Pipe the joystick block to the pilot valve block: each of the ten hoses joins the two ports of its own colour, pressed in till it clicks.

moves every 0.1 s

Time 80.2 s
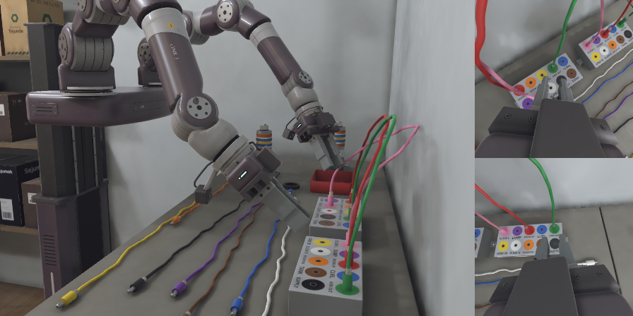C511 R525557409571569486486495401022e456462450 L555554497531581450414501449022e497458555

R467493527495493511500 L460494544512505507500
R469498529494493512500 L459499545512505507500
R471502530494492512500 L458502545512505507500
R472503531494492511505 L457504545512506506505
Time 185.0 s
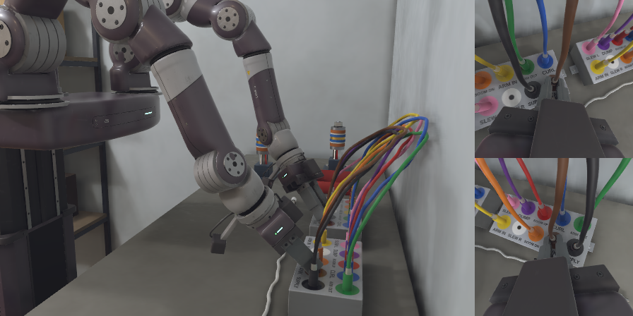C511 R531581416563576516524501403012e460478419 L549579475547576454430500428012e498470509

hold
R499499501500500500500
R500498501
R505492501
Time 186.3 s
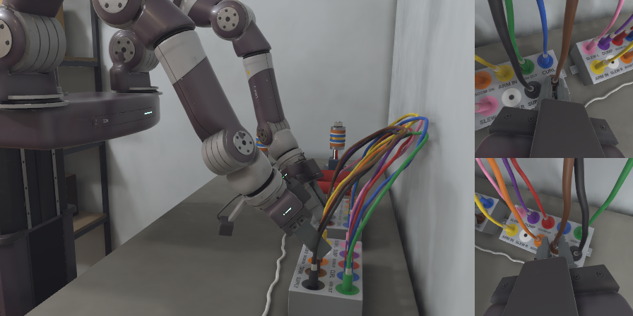C511 R535573417563576516524501403009e460472420 L549579475547576454430500428012e498470509

hold
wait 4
R501501500
R502501500
hold
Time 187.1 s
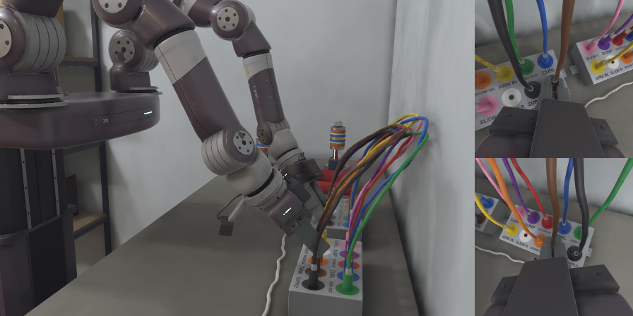C511 R535573417563576516524501403008e460472419 L549579475547576454430500428012e498470509

hold
R501504500500500501500
R500506500500500502500
R499510500
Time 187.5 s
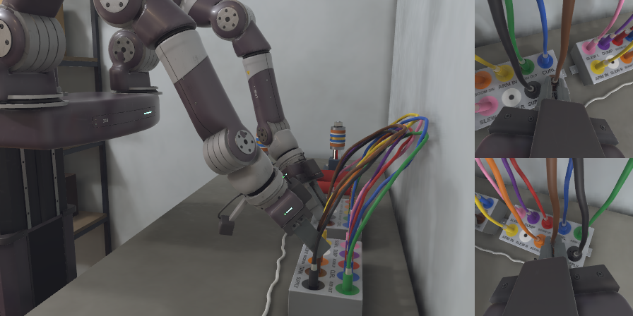C511 R535574417563576516524501403008e461472419 L549579475547576454431500428012e498471509

R499513501499500503500
R498515501
R498515500
R496515500
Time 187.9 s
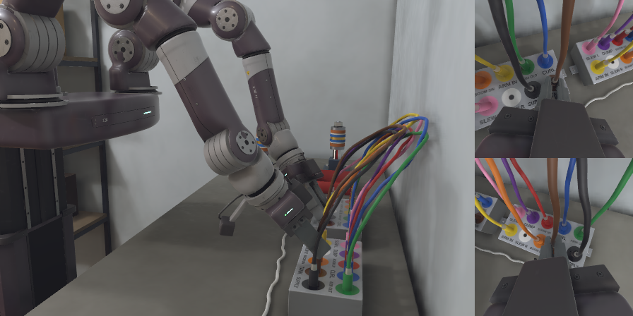C511 R535574417563576516524500403008e461473419 L549579475547575454431500428012e498471509

R495514500500500503500
R498514501
R500514501
hold
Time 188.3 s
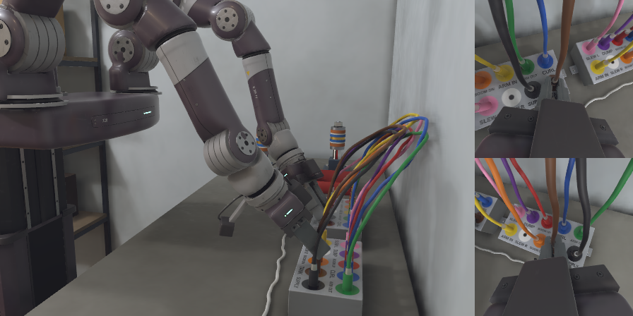C511 R535574417562577516524501403008e462473419 L549579475547575454431500428012e498471509

R499513501
hold
hold
R499510501500500501500 L497508500
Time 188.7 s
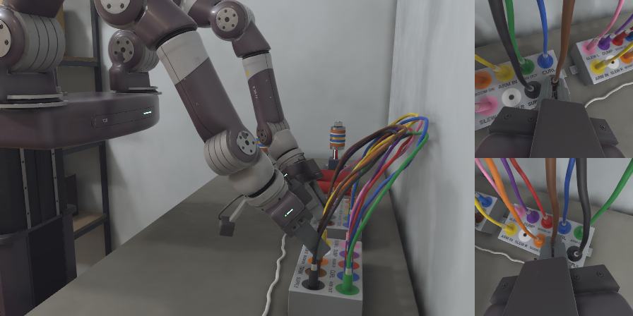C511 R535574417562577516524501403008e462473419 L549579475547575454431500428012e498471509

R500506500500500500500 L498505500501501502500
R500503500500500500500 L498502500500501500500
R501500500500500499500 L499499500
R501499500 L499498500500500500500
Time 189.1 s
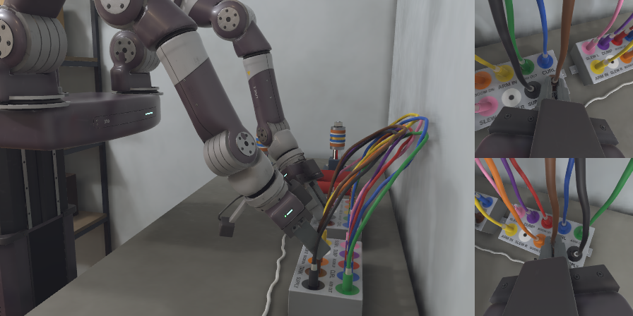C511 R535574417563576516524501403008e460473419 L549579475547575454430500428012e498470509

R501498500
L499497500499500499500
hold
hold
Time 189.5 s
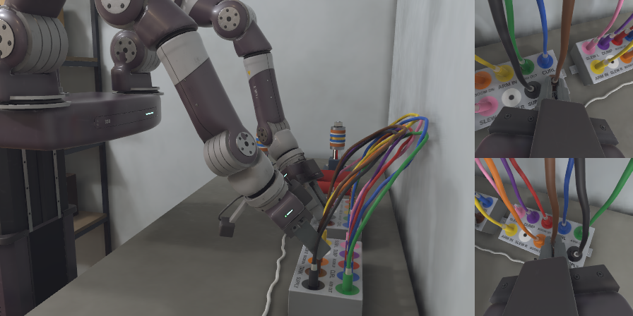C511 R535574417563576516524501403008e460472419 L549579475547575454430500428012e498470509

R501498500500500499514 L499498500499500499510
hold
L499498500500500500500
hold
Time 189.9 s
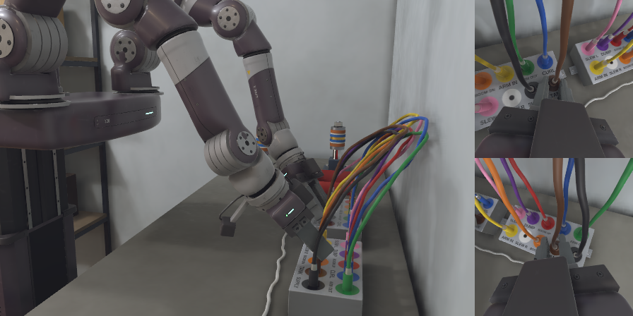C511 R535574417563576517524501403022e461472419 L549578475547575454430500428022e498470509

R498498500 L498499501
R494493499 L495495504
R488487498 L491487508e490491507
R480479496499500501500 L485478514501500501500
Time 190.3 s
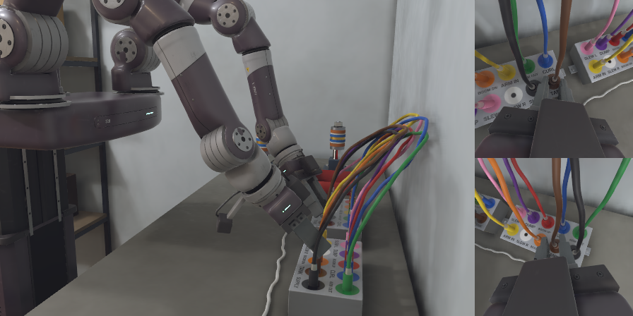C511 R533571416563576517524501403022e458470419 L548576476547575454430500428022e496467511

R473471495498499502500e491485500 L479472519502501502500e479472514
R467465493497498505500 L474466524505503504500
R463464493497496509500 L472464527508504506500
R463473495495494513500 L472473527511505509500
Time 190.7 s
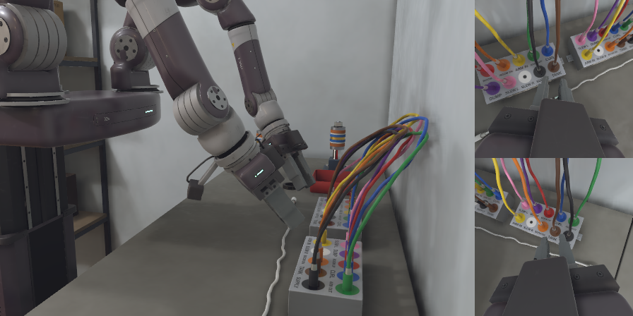C511 R520558413558580515527499404022e450454419 L538562486542580457428501431022e487452517

R466484497494492516500 L474484525513506511500
R471494499493491517500 L476494523515508512500
R473501500493491517500 L477499521515509511500
R475505502493490517500 L479503520515509511500
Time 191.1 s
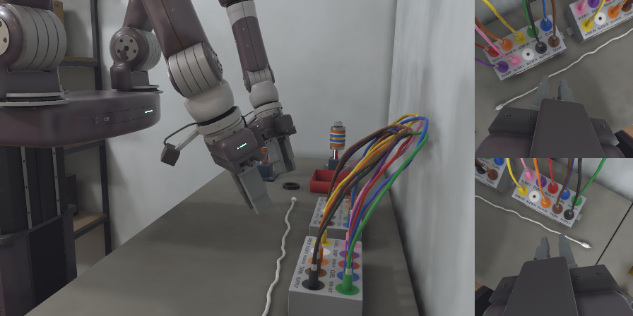C511 R508554412537592513539497408022e453440418 L528558495525592471421502439022e488440518

R476507502493490516505 L479505519515509511505
R481507501494491513500 L483505516513508509500
R486506500495493510500 L488504513510506506500
R488504500495494509500 L490504511508505505500
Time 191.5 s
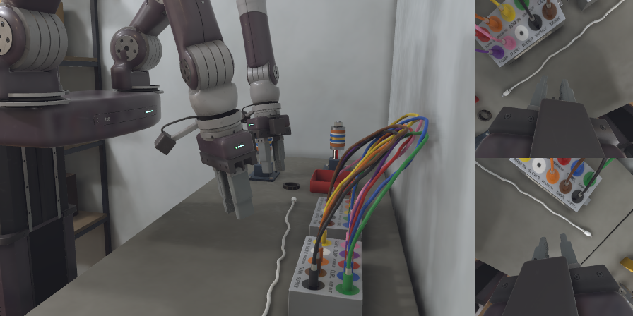C511 R501556412518598508551498414027e462436418 L522559502511598486414502449027e495436515

R488504500495494508500e518497501 L490504510508505505500e506501497
R490504500495493508500 L491504510508506505500e502506496
R490505499495493508500 L493504512509507505500
R491504498495493508500 L493503513509506505500
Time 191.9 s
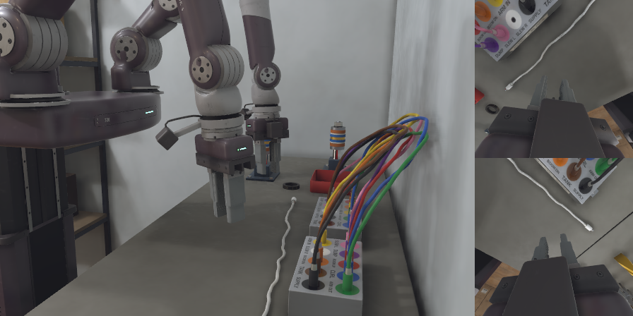C511 R497558412507600502559498420027e467435418 L518561506503600497410501456027e497437513

R491505498494492509500 L493504515511508506500
R491506496492489511500 L494505517513510507500
R492506495490487512500 L496505519515511506500
R494506494490487512500 L497505520515512506500
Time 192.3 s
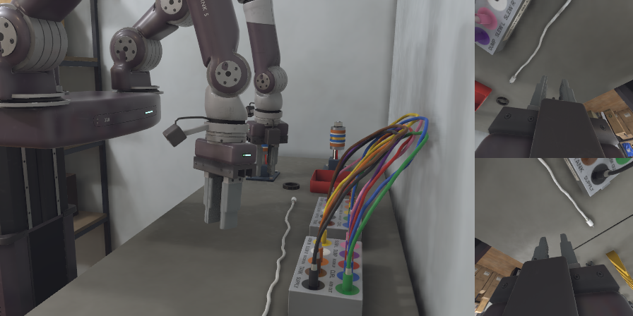C511 R494560411492599492571500429027e471438422 L516563513494599514405499469027e499440511

R496506494490486511500 L499505520515513505500
R497507493489486510500 L501505520515513504500
R499507493489486509500 L503504519515512503500
R501507492488486508500 L505504518515512503500
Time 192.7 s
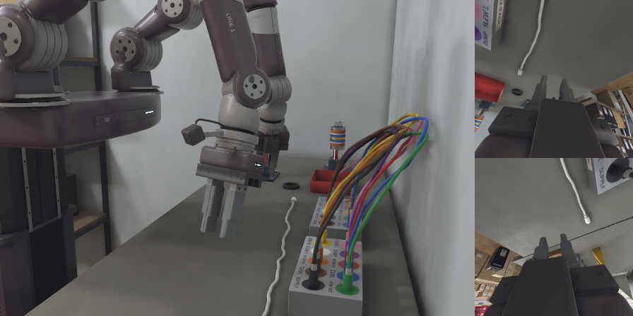C511 R493564408481595475583502445027e476444427 L517565521492593536401497486027e501445507

R504506491488486507500 L508505518515513502500
R508506491487487506500 L511505517516513501500
R513506490486487505500 L516504516516512499500
R518507488486486505500 L521504515515512498500
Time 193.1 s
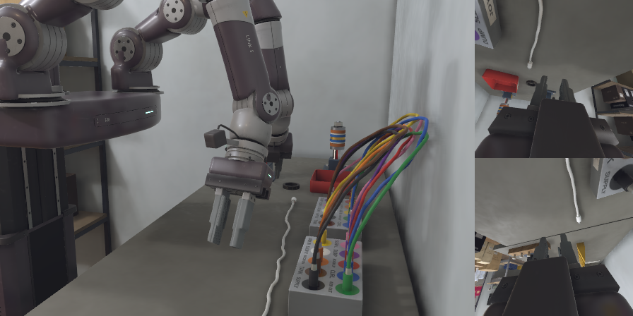C511 R497567404479586454593502462027e481452432 L522567528499583556400497503027e504453503

R525510484485487504500 L528508514515511497500
R529515480485488503500 L534514514515510496500
R524524479488491501500 L530522516512508496500
R515531479492494500500 L521529517508506497500
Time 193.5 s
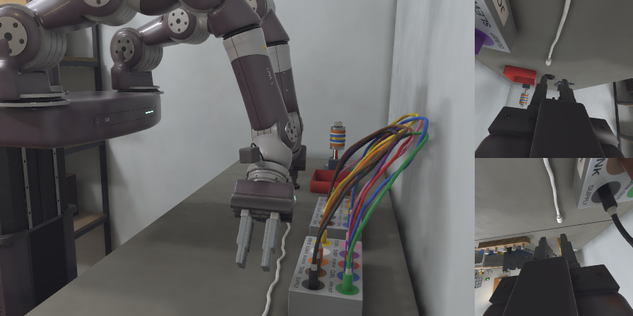C511 R508574397485574435598501478027e487467435 L535574535511570570401499516027e508467501

R506528484496497500500 L511527515
R500521489 L504520511
R498512494499499499500 L500511506500501499500
hold
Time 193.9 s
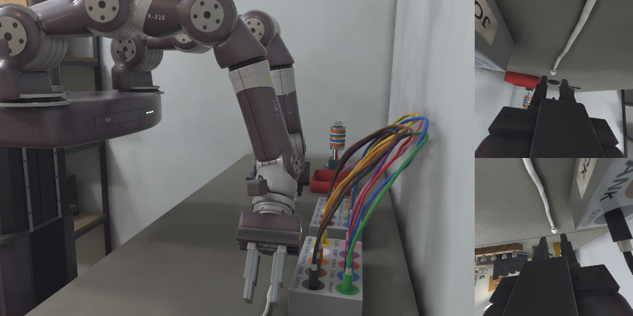C511 R510583392486571431598500481027e488478433 L539583540514567573402500519027e511477503

R499500500500500499500
hold
L499500500
hold
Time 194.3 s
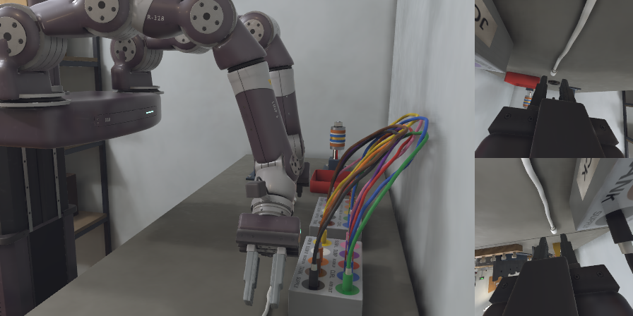C511 R510583392487572431598500481027e488478433 L539583540515567572402500520027e511477503

R498498500
R497498500
hold
hold
hold
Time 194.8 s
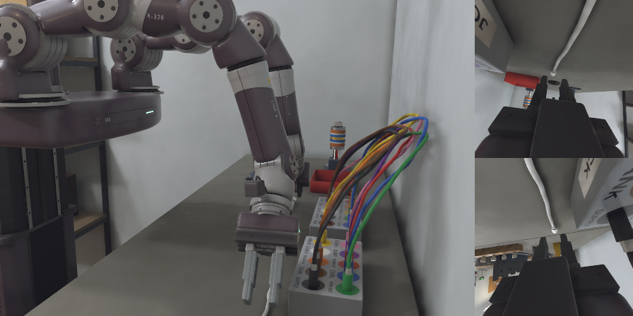C511 R509583391487572431598500481027e488478433 L539583540515567572402500520027e511477503

R498503495 L500503505
R497508490 L501507511501500500500
R496512487 L502510514
R496513486501500500500 L503511515
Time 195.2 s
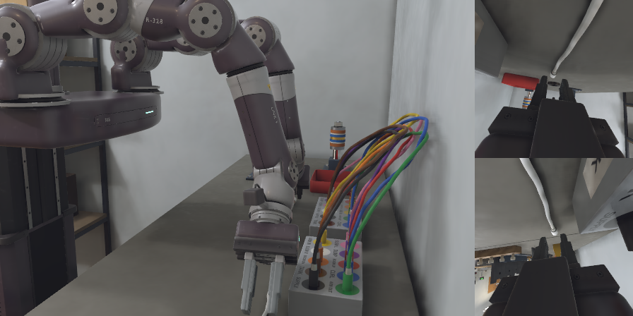C511 R508586388486572432598500480027e488481430 L540586543514567573402500519027e512480506

R496512487 L502510514500501500500
R496510489 L501509512
R497508492 L500507509
R498507494 L500506506
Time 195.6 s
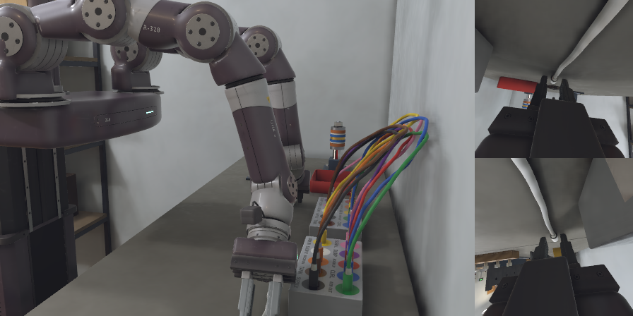C511 R507591383486572432598500480027e488485426 L541590548515567573402499520027e513485510

L500503503
hold
hold
R499499501500500500473 L499500500500500500473
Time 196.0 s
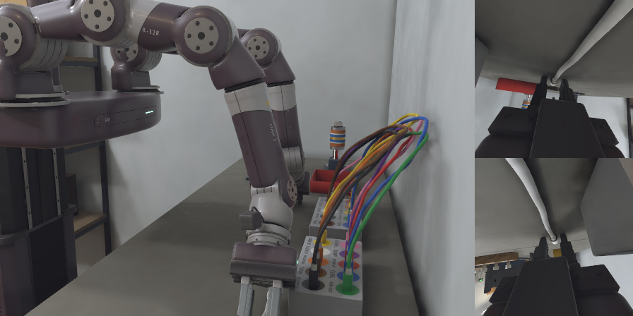C511 R507592383487572432598500481027e488486426 L541591549515567573402500520027e513486510

hold
hold
hold
hold
hold
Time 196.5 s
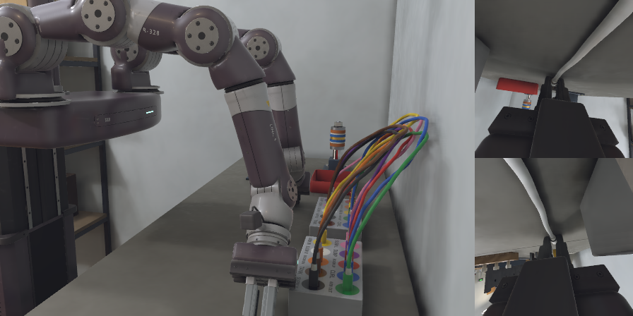C511 R507592383486572432598500481013e488486426 L541591549515567573402500520012e513486510

R499492500 L498492500
R499483501 L498483499
R499472503502501500500 L498472498498499500500
R498464505504502500500 L497464496497497501500
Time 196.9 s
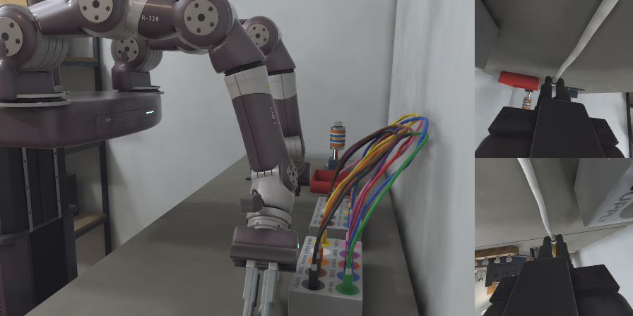C511 R508584384486574434598500480013e488479426 L541583548514568572402500520012e513479510

R499456507506504499500 L496455494495496502500
R498452509509506499500 L495451492493494503500
R495455513512508498500 L491454491489492503500
R491462517515510497500 L487462491487490504500
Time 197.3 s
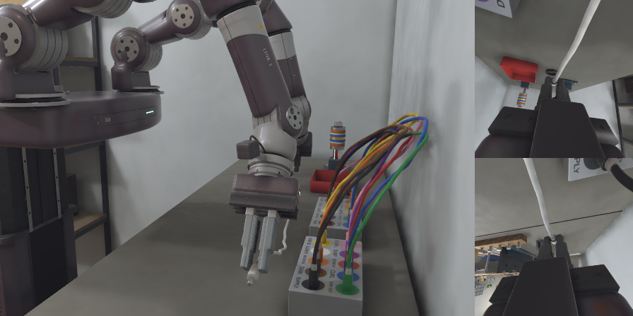C511 R507566388483582446596501472013e483459425 L538565545506577564401498511012e509458512

R488473518516511496500 L484473492486489503500
R486483518515512496500 L482483493486488502500
R485491519515512495500 L481490494485488501500
R484494519514512493500 L481494494485488500500
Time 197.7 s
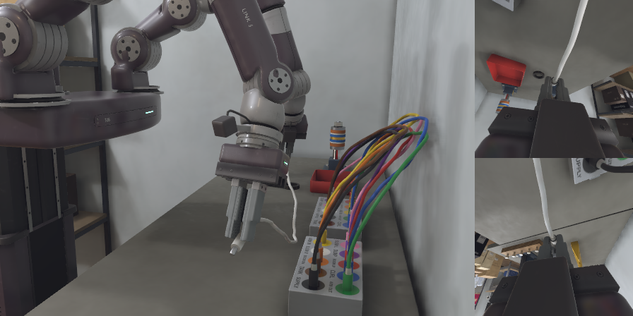C511 R501559396482593467590502456013e477446422 L531558542495588547400497495012e504445518

R484496519514512492500 L482496494485488499500
R485497519514512492500 L482497494486487498500
R487498519513513492500 L484497492486487497500
R489498518513513491500 L486497491486488496500
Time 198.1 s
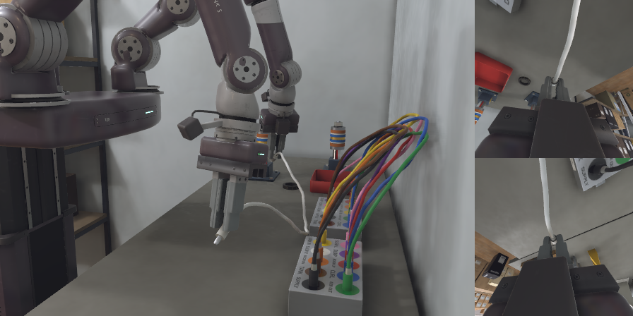C511 R495558403489599487581501441013e471439419 L524557539492596527403498478012e500439524

R492497519513512490500 L488497491485488495500
R494496519512512490500 L490496491485488495500
R497496520512512489500 L491496490486488495500
R499496520512512488500 L493495489486488494500
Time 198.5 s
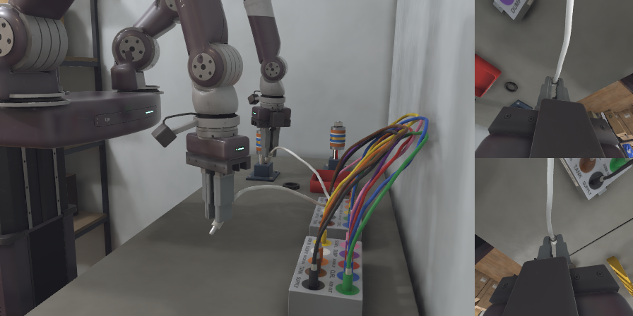C511 R494557411503600505570501428013e466435417 L521556535496600506408499461012e496434530

R501495518511511488500 L496495488486489493500
R503494517510511488500 L497495487486489492500
R505493516510511487500 L498494487486489492500
R506493516510511486500 L500494487486490492500
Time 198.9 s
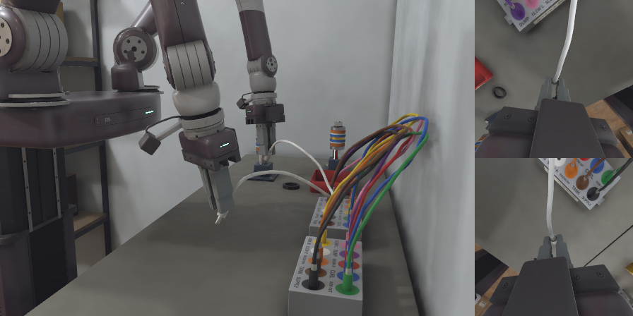C511 R494555418521596516557501418013e459434417 L520554529508599486415499447012e493431534

R508493516510511486500 L503493486485490492500
R510493516510510486500 L506493485485490491500
R515492515510510487500 L511493483485490491500
R521492514510510487500 L516493480486490491500
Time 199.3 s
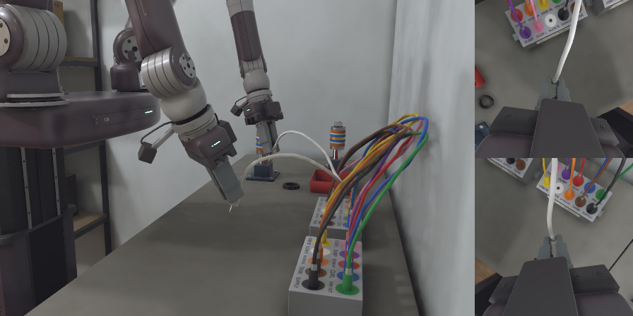C511 R499552425541588524544504410013e449438421 L523552523523592469424497435012e487432537

R532494513510509489500e504512503 L527494475487491493500
R542497512509508491500 L538497471488492495500
R549507512507506493500 L542507467490494495500
R549516513504504493500 L541516466493496495500
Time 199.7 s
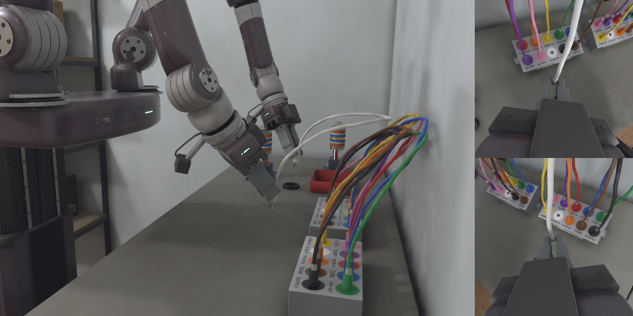C511 R517554431553580529536510407013e454444422 L539553511533585459430493429012e491438534

R545525514501502492500 L536525468495499494500
R540529514499501492500 L530529470496500492500
R532530512498501491500 L524530475497500491500
R525528509497501491500 L519528480498500491500
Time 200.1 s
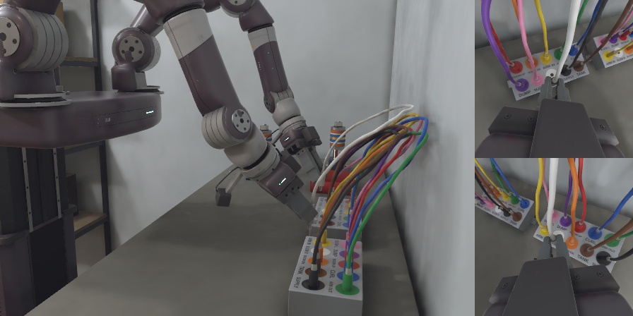C511 R533567436562574527535505407013e463461426 L551566500542579455430496428012e499454527

R516523506497501492500 L513523486498500492500
R510516503498500493500 L507517491498500493500
R504508501 L502508495
L499502498
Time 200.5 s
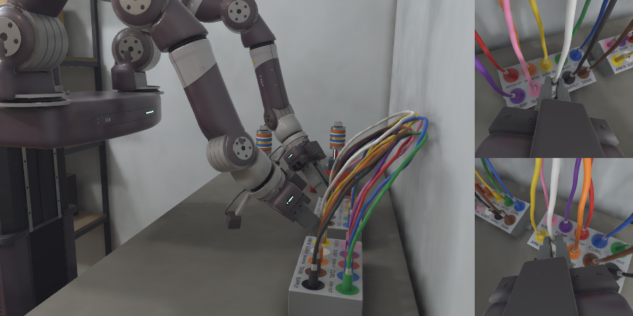C511 R537573437567569526536500407013e464472427 L555572497548575454430500428012e500464525

L499499499
hold
hold
hold
R500502500500500501500 L499502499
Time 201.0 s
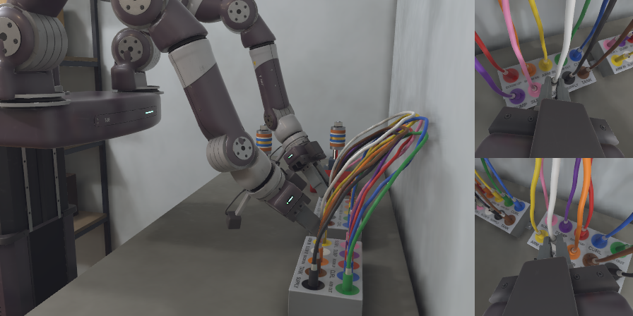C511 R537573437567569526536500407013e464472427 L555572497547575454430500428012e501464525

R500505500500500502500 L499504498
R500506500500500502500 L499504498
R499505500 L499504498
R499503500 L499504499
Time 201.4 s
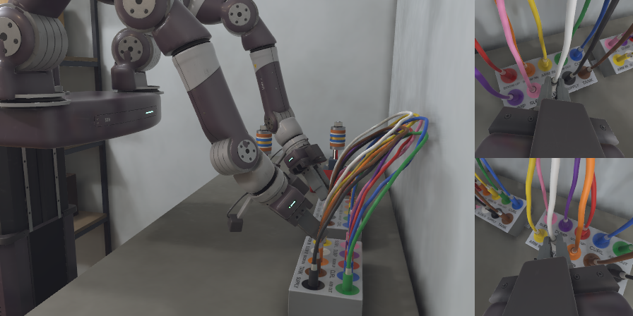C511 R538576437565571526536501407013e465473427 L555574496547575454430500429012e501466525

R499503500 L499503500
R499503500 L499503500
R499503500 L499504500
R498504500 L498503500
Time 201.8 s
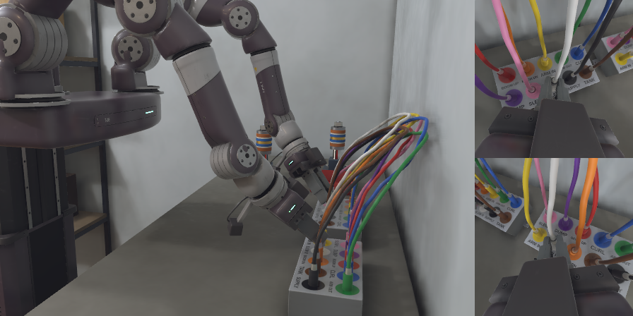C511 R538577437566571526536501407013e465475427 L555576496547575454430500429012e501468525

R498504500 L498503500
hold
hold
hold
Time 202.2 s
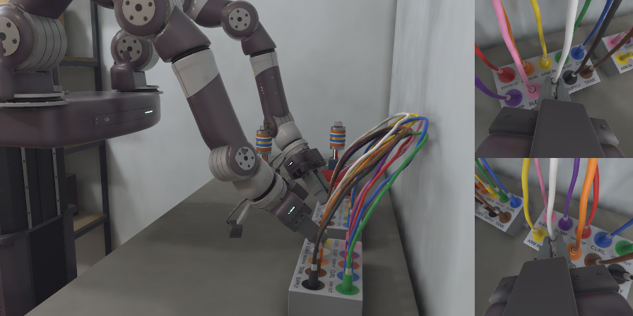C511 R538577437566570526536501407013e465476427 L555576496548574453430500428012e502469525

R498506500500500502500 L498505500501500502500
R497510500500500503500 L497509500
R496513500499500504500 L496512500502500503500
R496513501 L496513500
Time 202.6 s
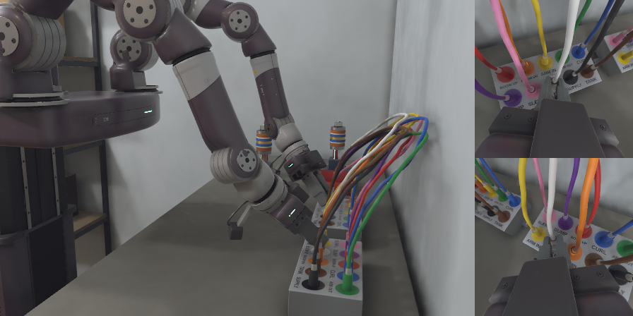C511 R538579437566571526536501407013e466477427 L555577496548575454430500428012e502470525

R495516501 L496515500
R495517501499500505500 L496516500502500504500
R495518501 L496517500
hold
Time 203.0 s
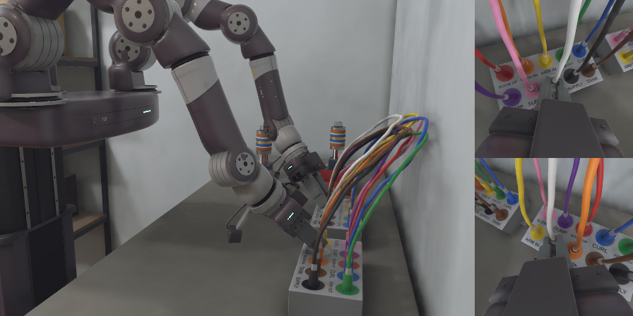C511 R537580437566571525535501406013e466479427 L555579496548575454430500428013e502471525

R496514501
L496513499
hold
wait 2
L498506499501500502500
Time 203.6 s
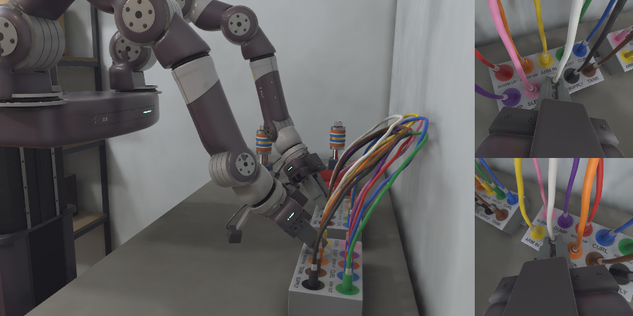C511 R537580437566571526535501406013e466479427 L555579496548575454430500428013e502472524

L499500499500500501510
L499499499500500501506
L501497498
L503491496
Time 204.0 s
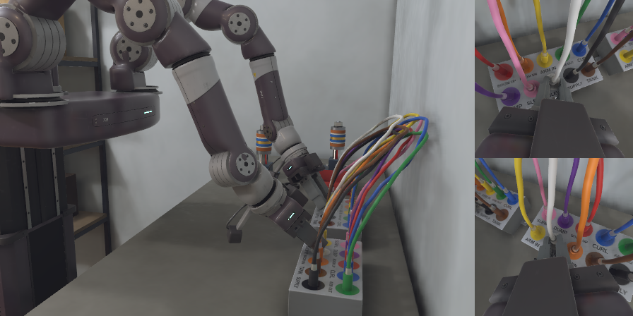C511 R537580437566571526535501407013e466478427 L554579496548575454431500428019e502471524

L506485494
L507484494
L506488495
L504493497
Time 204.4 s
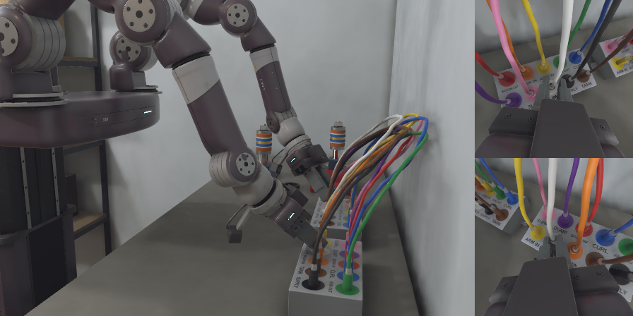C511 R537580437566571526535501407013e466478427 L556573494547575454431500428019e501466523

L503497498
hold
hold
L501501500500500500481
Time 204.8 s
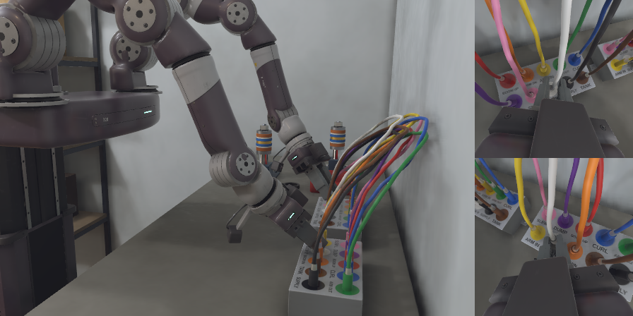C511 R537580437566571526535501407013e466478427 L557572494547575454430500428019e501466523

hold
hold
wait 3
L500503499
L499506499501500502500
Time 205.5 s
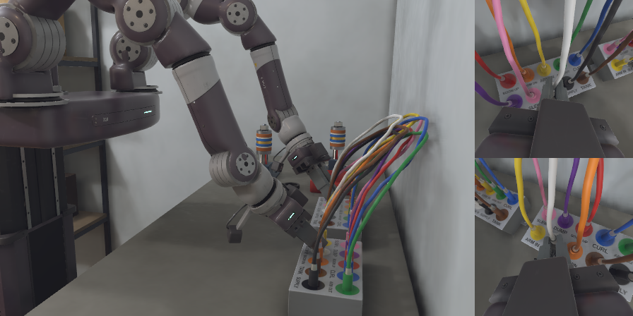C511 R537580437566571526535501407013e466478427 L557572494548575454430500428008e501466523

L498509499
L498512499502500503500
L497514499
L497515499
